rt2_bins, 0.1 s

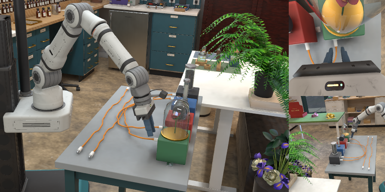R 508 -448 75, 28 -11 -95, -38 -92 -1, 25. Camera 291 -1605 687, 14 92 -37, 99 -13 6

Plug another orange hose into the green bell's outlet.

0 113 128 128 129 129 106 196
